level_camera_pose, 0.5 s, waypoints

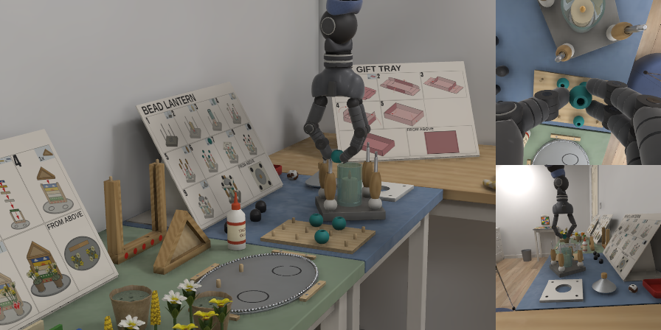R 182 371 1711, -1 100 -1, 93 0 -37, 18, tips 0 -21 176, 15 19 177, -15 20 178. Base. Camera 538, 0 23 97, 100 2 0
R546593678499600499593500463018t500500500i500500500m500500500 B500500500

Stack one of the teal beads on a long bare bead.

R543583690500600500593500463003t500510497i500493498m500491497
